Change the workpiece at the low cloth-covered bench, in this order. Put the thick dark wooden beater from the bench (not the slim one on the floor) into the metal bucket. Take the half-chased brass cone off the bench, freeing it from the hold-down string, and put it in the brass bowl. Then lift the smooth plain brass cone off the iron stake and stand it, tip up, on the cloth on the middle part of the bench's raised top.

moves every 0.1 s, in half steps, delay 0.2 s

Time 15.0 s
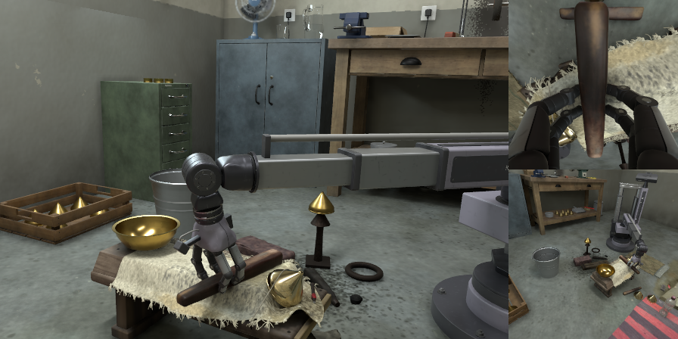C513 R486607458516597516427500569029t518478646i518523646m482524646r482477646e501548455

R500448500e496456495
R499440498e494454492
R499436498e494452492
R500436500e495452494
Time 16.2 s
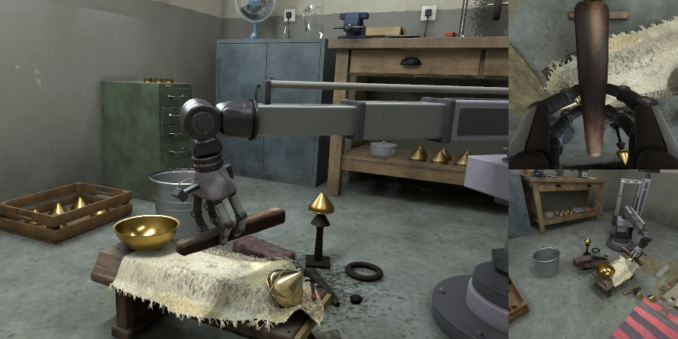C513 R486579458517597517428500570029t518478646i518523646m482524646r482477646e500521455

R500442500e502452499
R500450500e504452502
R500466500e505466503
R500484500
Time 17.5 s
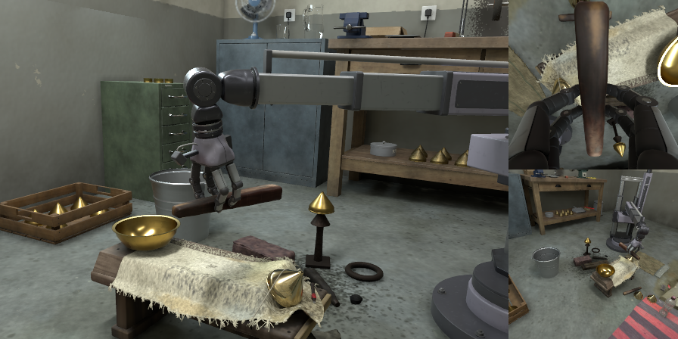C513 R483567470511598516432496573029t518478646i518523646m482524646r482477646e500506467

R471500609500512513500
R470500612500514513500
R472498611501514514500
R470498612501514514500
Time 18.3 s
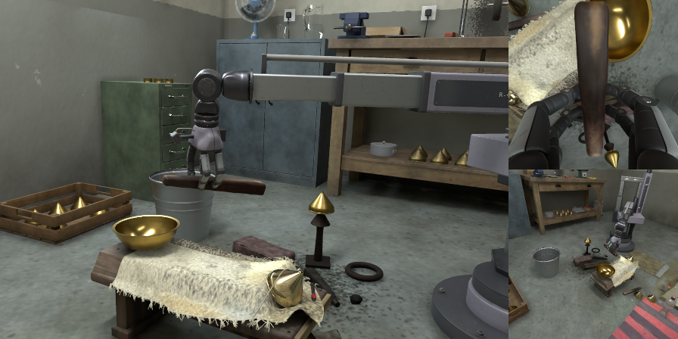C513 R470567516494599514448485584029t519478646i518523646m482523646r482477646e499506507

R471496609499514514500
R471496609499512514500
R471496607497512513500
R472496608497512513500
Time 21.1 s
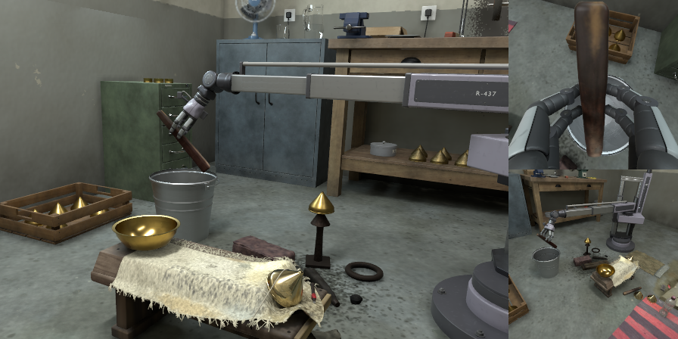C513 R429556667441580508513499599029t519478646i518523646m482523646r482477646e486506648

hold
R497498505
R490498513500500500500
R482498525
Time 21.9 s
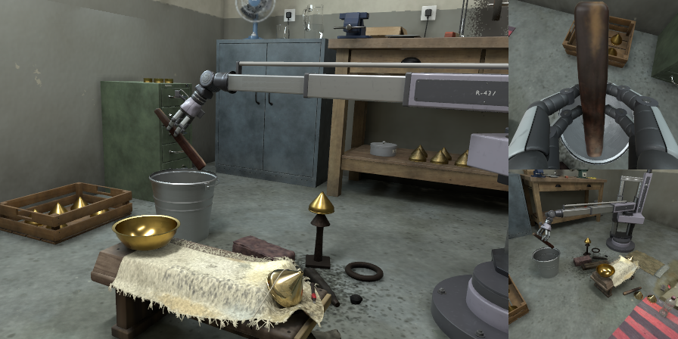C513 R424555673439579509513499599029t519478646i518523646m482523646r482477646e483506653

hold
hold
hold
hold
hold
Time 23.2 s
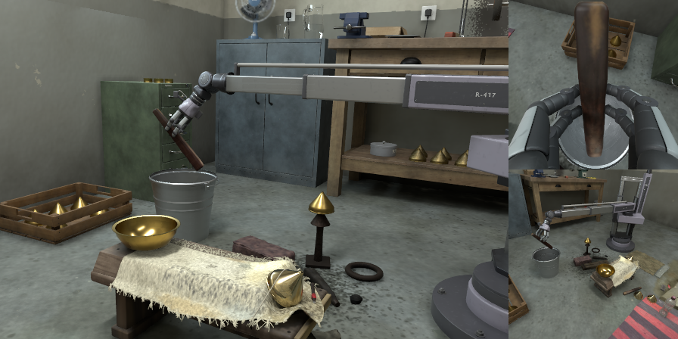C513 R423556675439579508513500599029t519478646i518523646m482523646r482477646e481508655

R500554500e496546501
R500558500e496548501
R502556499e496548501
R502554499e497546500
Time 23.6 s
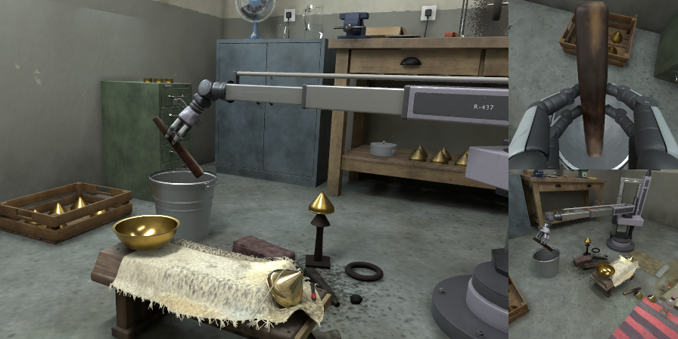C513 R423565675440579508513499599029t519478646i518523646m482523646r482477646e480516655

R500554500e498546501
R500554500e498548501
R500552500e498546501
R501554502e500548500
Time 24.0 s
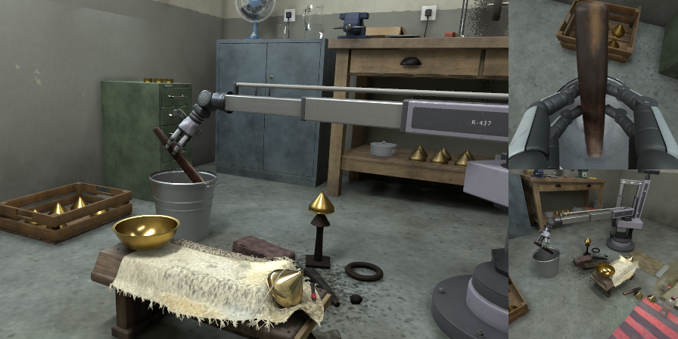C513 R423575675440580508513500599029t519478646i518523646m482523646r482477646e480526655

R501552502e498546501
R500552500e500546500
R502552499e499546498
R500552500e497546500
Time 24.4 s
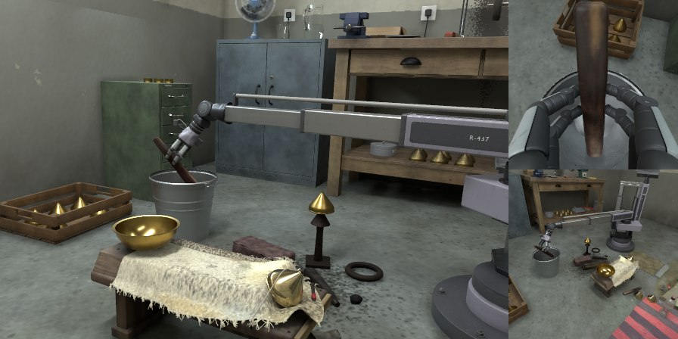C513 R423585675440580508513499599029t519478646i518523646m482523646r482477646e480536655

R500556500e497546500
R500556500e497548500
R502554499e500548500
R502554499e500548500
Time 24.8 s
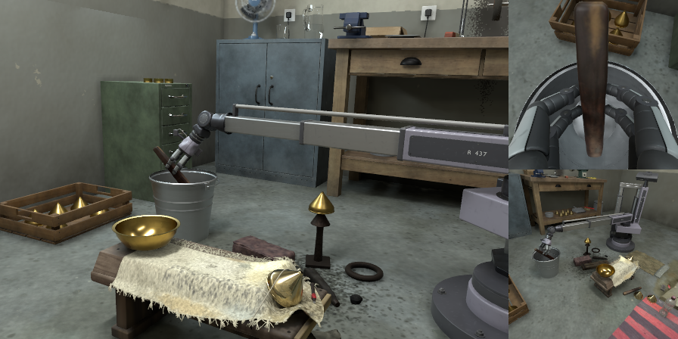C513 R423595675440580508513499599029t519478646i518523646m482523646r482477646e480546655

R500554500e498546501
R500554500e498548501
R500554500e498546501
R500552500e500546500
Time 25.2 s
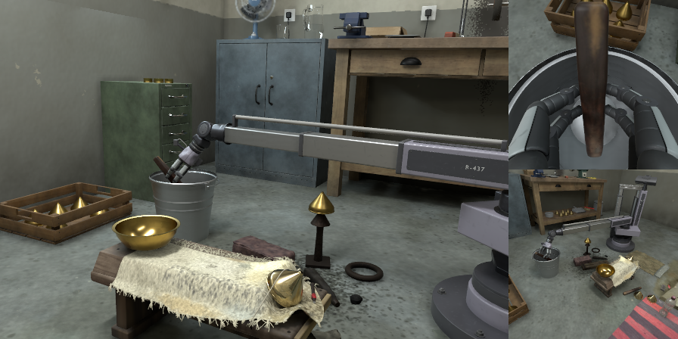C513 R423605675440580508513500599029t519478646i518523646m482523646r482477646e480556655

R500554500e498548501
R500550500e500546500
R500546500e504548499
R500536500e507542499
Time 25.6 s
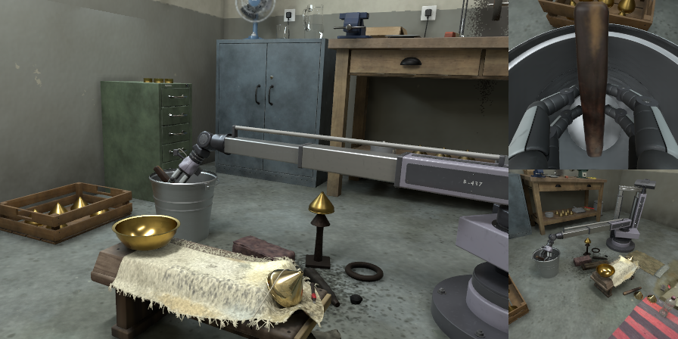C513 R423615675440580508513500599029t519478646i518523646m482523646r482477646e480566655

R503522500e504526499
R502510499e500514500
Re500504500
R500500500
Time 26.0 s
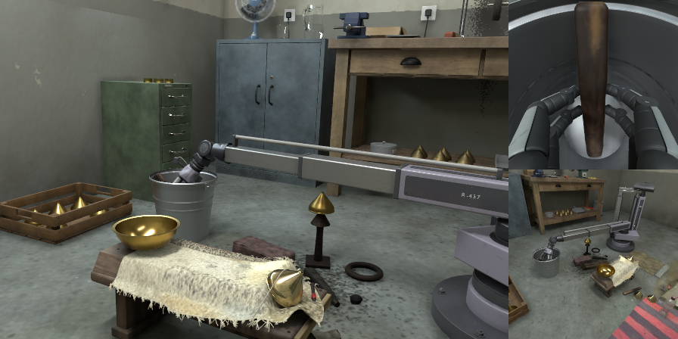C513 R423623675439579508513499599029t519478646i518523646m482523646r482477646e481574655

hold
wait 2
R500502500t500513496i500480493m500478492r500520493
Rt499500500i500499500m500499500r500501500
Rt500499500i500501500m500501500r500499500
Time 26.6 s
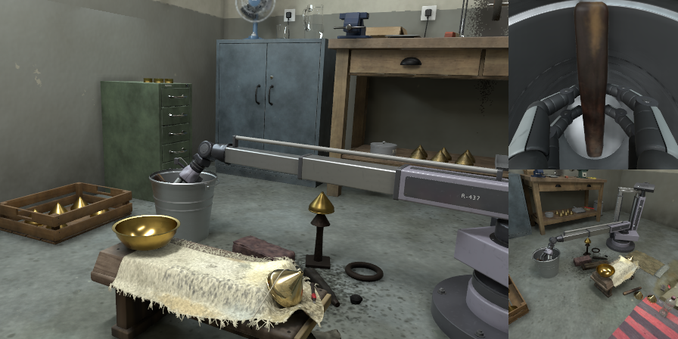C513 R423623675439579509513499599029t519478646i518523646m482523646r482477646e481574655

Rt500499500i500502500m500501500r500499500
Rt501499500i500502500m500501500r500499500
Rt500498500i500502500m500502500r500498500
Rt500491500i500508500m500508500r500492500
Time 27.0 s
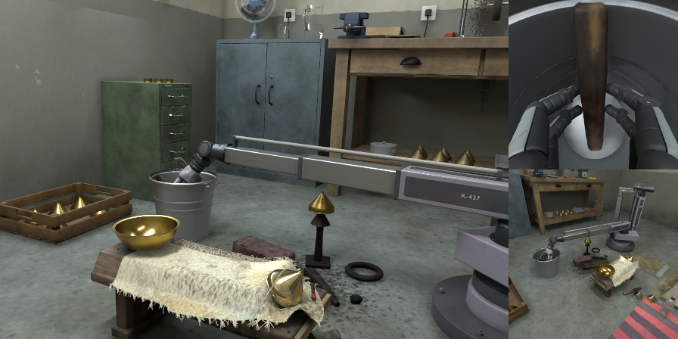C513 R423623675439579508513499599034t518475646i518526646m482526647r482474647e481574655

Rt500491500i500508500m500509499r500492500
Rm500507500
Rm500503500
hold
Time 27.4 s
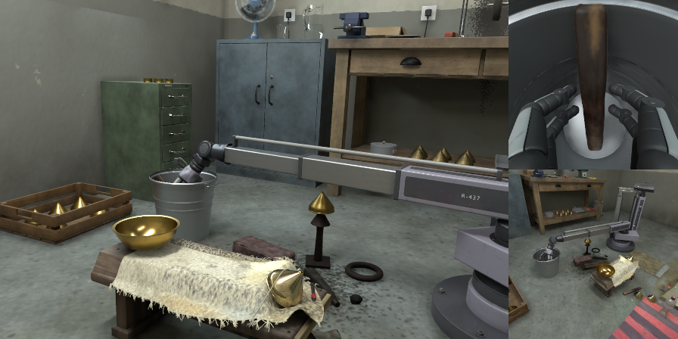C513 R423623675440579508513499599049t518467646i518532646m482533647r482468647e481574655

Rr500499500
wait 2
R500498500
R500490500e502492499
R500478500e502480499
R500464500e500466500
R500454500e502458499
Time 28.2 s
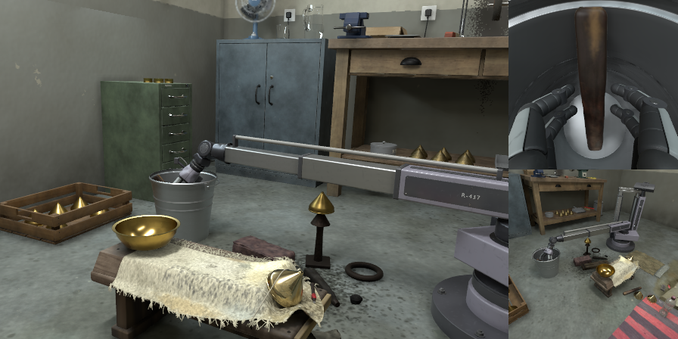C513 R423622675439579509513499599052t519466646i518534646m482535647r482466647e481574655

R500444500e504454499
R500438500e509452498
R500442500e506454498
R500442500e504454499
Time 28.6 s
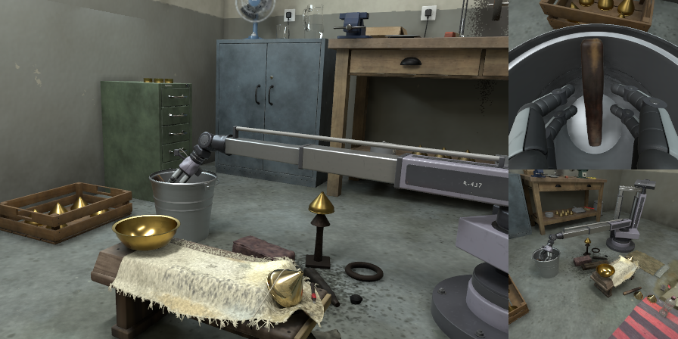C513 R423613675438578509513499599052t519466646i518534646m482535647r482466647e481566655

R500444500e502454499
R500444500e502452499
R500448500e500454500
R500444500e502454499
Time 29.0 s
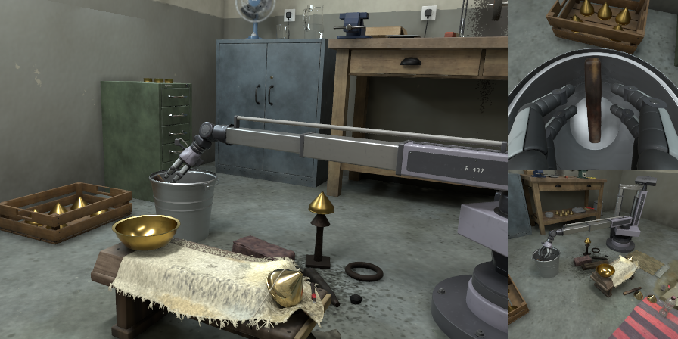C513 R423602675438578509513499599052t519466646i518534646m482535647r482466647e482556655

R500446500e502452499
R500444500e502454499
R500446500e500454500
R500444500e502454499
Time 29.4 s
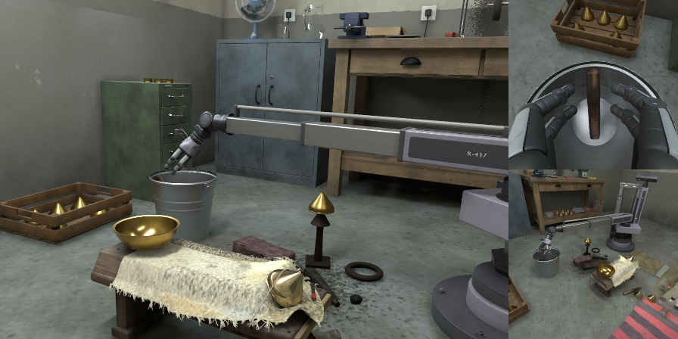C513 R423592675438578509513499599052t519466646i518534646m482535647r482466647e482546655

R500446500e500454500
R500446500e500454500
R500450500e497452500
R500460500e493456501
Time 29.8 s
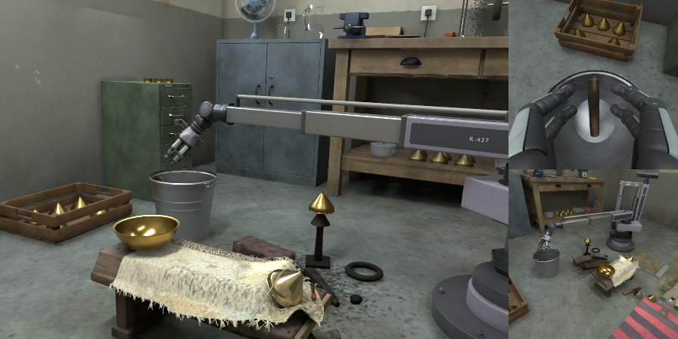C513 R423582675438578509513499599052t519466646i518534646m482535647r482466647e482536655

R500472500e496468501
R500488500
hold
hold
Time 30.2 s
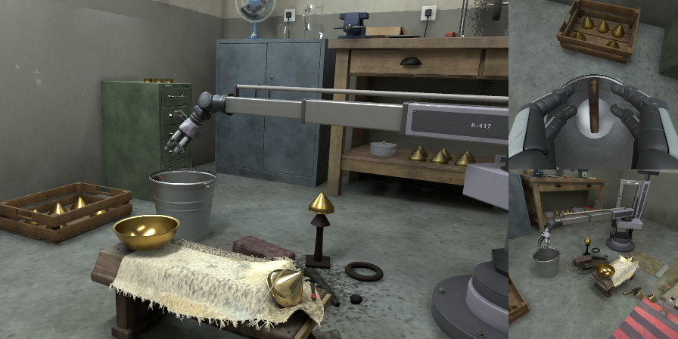C513 R423575675439579509513499599052t519466646i518534646m482535647r482466647e481527655

hold
R507500484504494499500t500498500i500503500m500502500r500497500
R516504463507488496500t500492500i500508500m500507500r500492500
R530508436511482491500t500487500i500514500m500513500r500487500
R539512419515476487500t500483500i500517500m500517500r500483500
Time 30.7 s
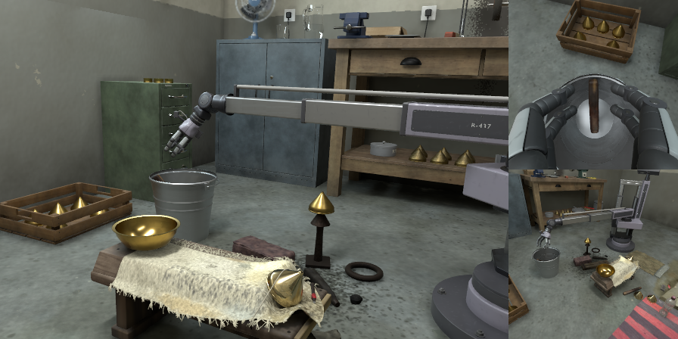C513 R423575674439579508512498599053t519465646i518534646m482535647r482466647e481527654

R548512398520468486500t500482500i500519500m500519500r500481500
R554514386521464485500t500484500i500516500m500516500r500483500
R556514379521462485500
R557514381520462484500
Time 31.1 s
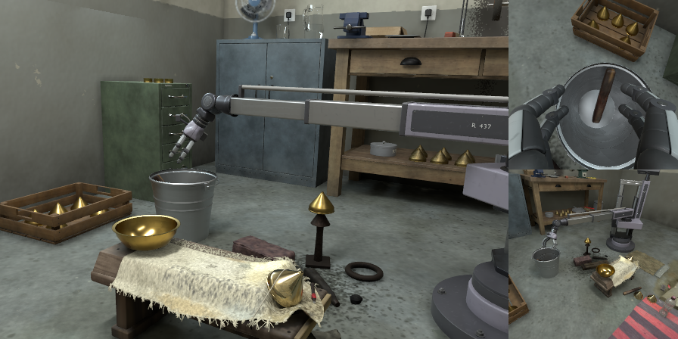C513 R431578658444582507495488599088t519448647i518551647m482551647r482449647e486527640

R556514382520462484500
R557514381517460483500
R557512381516460484500
R557512381516458484500
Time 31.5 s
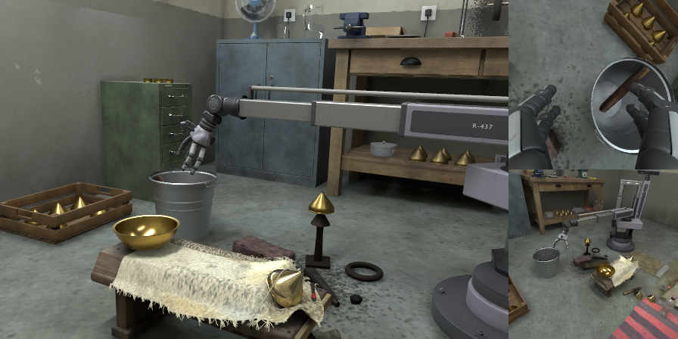C513 R443580634452587506467475591107t519438647i518561647m482561647r482438647e495527618

R558512378516458484500
R556512382516458484500
R557510381513458484500
R556510379513458484500
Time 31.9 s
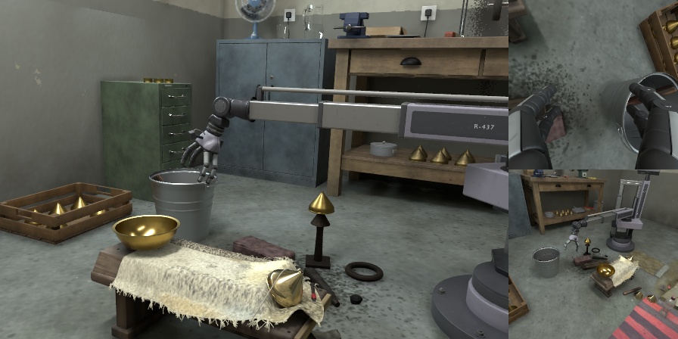C513 R455583609460591504439470574108t519438647i518561647m482561647r482438647e502527596

R556508382511458485500
R558508378511456485500
R558508378509456485500
R558508378507456486500
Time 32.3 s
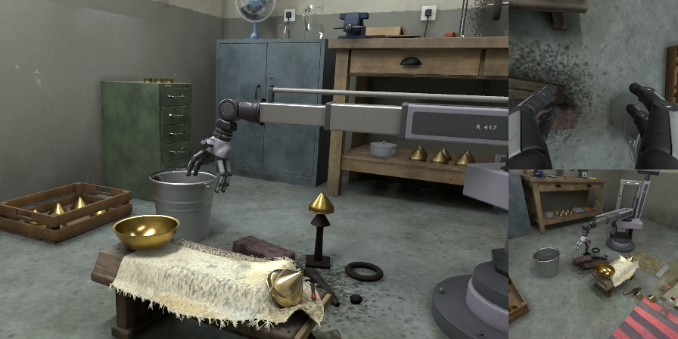C513 R467585585469595502418472550108t519438647i518562647m482561647r482438647e510527575

R559508379507456486500
R557506381507456486500
R556506379504456486500
R556504382504456486500
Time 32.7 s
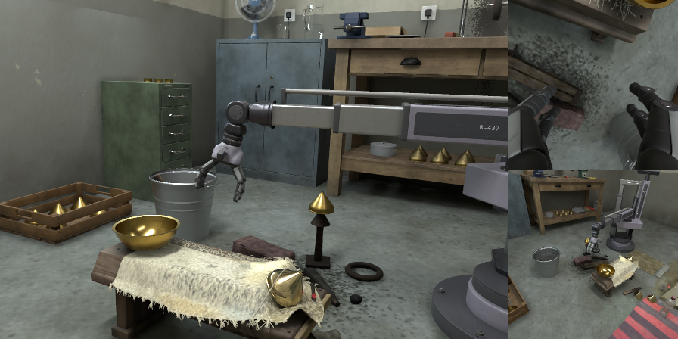C513 R479587560477597500405478520108t519438647i518562647m482561647r482438647e517527553

R557504381503454487500
R558504378503454487500
R558504378501456489500
R558502378500456487500
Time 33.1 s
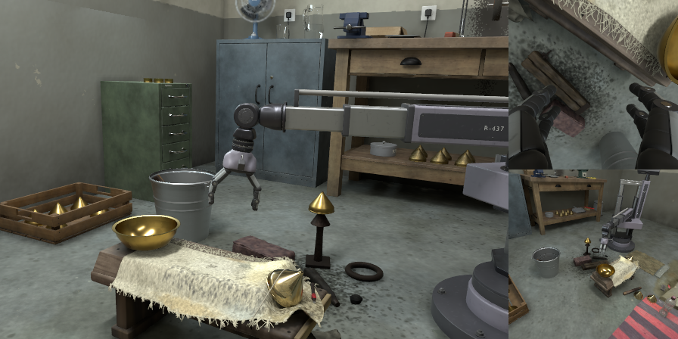C513 R491588535487599498402487488108t519438647i518562647m482561647r482438647e524527533

R559502379498454488500
R556500379498454488500
R558500378495454488500
R558498378495454488500
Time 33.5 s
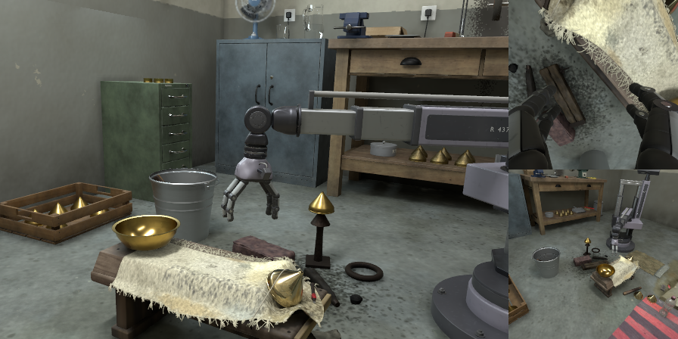C513 R503588510496600496410495457108t519438647i518562647m482561647r482438647e531527512

R557498381494454489500
R556498382494456489500
R551498391494460489500
R545498406494466492500
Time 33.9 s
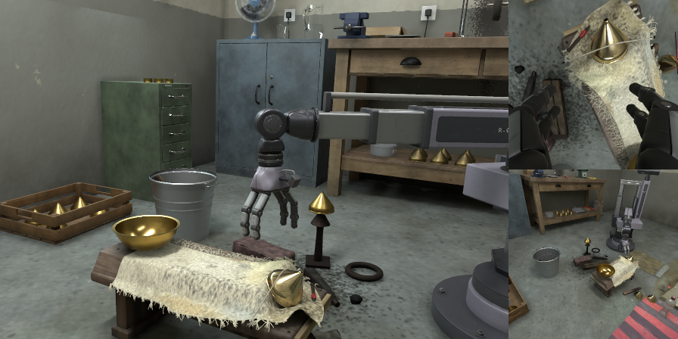C513 R515588485505600494428500430108t519438647i518562647m482561647r482438647e537527492

R534498431495474494500
R523498450495480494500
R513500471
hold
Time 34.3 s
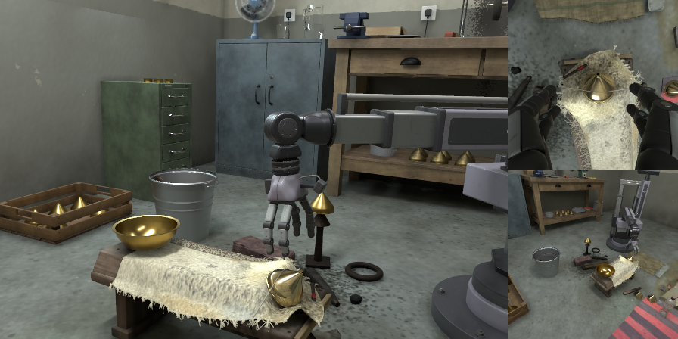C513 R525588466512599493447501415108t519438647i518562647m482561647r482438647e542527476

hold
hold
hold
R498498501500504500500
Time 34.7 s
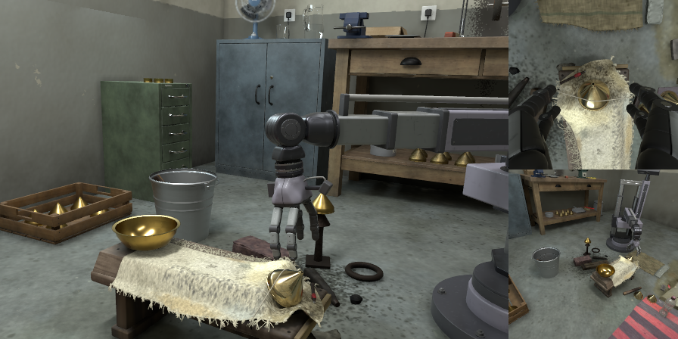C513 R526588462514599492451500413108t519438647i518562647m482561647r482438647e542527473

R497500500500506500500
R497500500
R498500501500502500500
hold
hold
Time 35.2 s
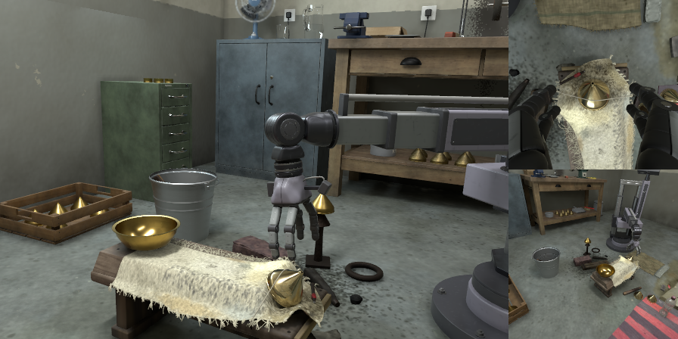C513 R526588462514599492449500414108t519438647i518562647m482561647r482438647e542527474

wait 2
R500504500
R500514500e503514500
R500530500e503530500
R500546500e504540499
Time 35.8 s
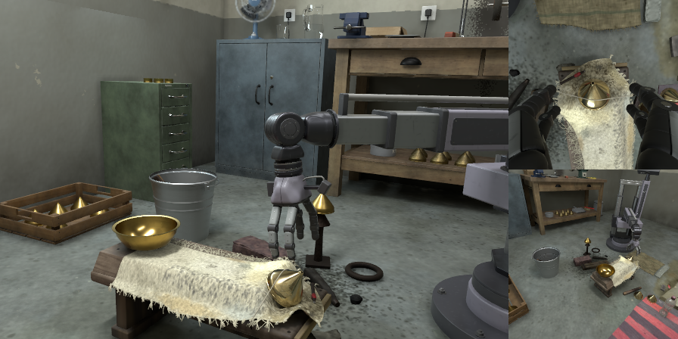C513 R526588463514599492449500414108t519438647i518562647m482561647r482438647e542527474

R500558500e506546498
R500562500e506548498
R500560500e504548499
R500560500e503546500
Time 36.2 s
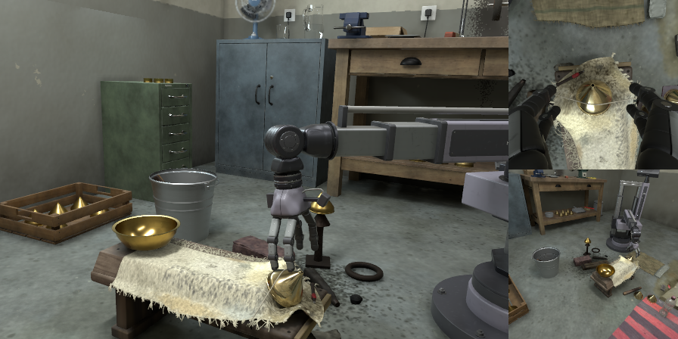C513 R526595463514599492449500414108t519438647i518562647m482561647r482438647e542534474

R500560500e503548500
R500560500e503548500
R500560500e503548500
R500554500e500548500
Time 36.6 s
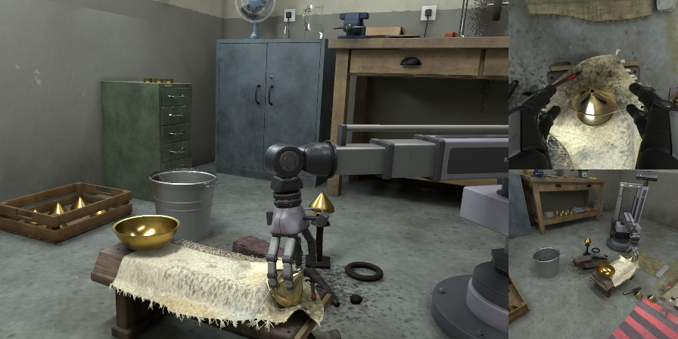C513 R526605463513599492449500414108t519438647i518562647m482561647r482438647e542544474

R500542500e498542501
Rr500501500
hold
hold
